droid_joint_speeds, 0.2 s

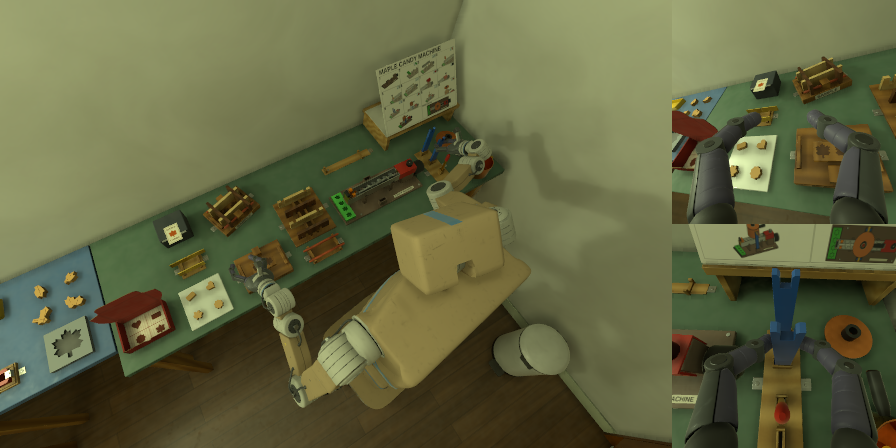R joints 48 11 86 79 -21 -83 31, 462 -652 138, 76 -11 -64, -15 -99 -1, 23, tips 0 -18 145, 0 22 146. L joints -2 23 -6 132 7 -63 93, 482 338 240, 92 10 -37, -1 -96 -28, 51, tips 0 34 145, 0 -33 146. Torso joints 622. Base. Camera -12 334 1303, 35 -28 -89, -62 -78 1

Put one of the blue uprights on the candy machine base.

[0.01, -0.01, 0.01, 0.03, -0.01, -0.02, 0.00, 0.94, 0.000, 0.000, 0.000, 0.000, -0.005, 0.001, 0.00, 0.00, 0.00, 0.00, 0.00, 0.00, 0.00, 0.59, 0.000, 0.000, 0.000, 0.000, 0.000, 0.000, 0.000, 0.000, 0.000, 0.00]
